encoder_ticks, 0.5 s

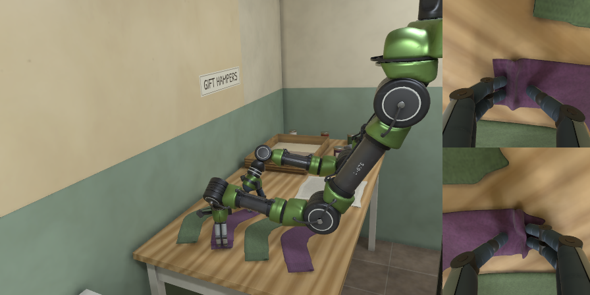R joints -10 23 78 32 -76 126, 633 -68 798, 0 1 -100, -46 -89 -1, 26, tips 0 -21 146, 12 22 147, -12 22 146. L joints 5 23 78 37 -84 114, 638 201 798, 0 0 -100, 45 -89 0, 29, tips 0 24 145, 12 -22 146, -12 -22 146. Torso joints 582. Base. Camera 38 1170 1500, 49 -82 -29, -87 -48 -8
1938,2312,2931,2413,1184,3486,26,0,-21,146,12,22,147,-12,22,146,2101,2312,2932,2464,1088,3345,29,0,24,145,12,-22,146,-12,-22,146,582,0,0,2048

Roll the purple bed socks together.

1931,2320,2913,2411,1195,3486,10,0,-12,146,12,13,146,-12,14,146,2092,2314,2922,2461,1099,3348,15,0,16,145,12,-15,146,-12,-15,146,582,0,0,2048
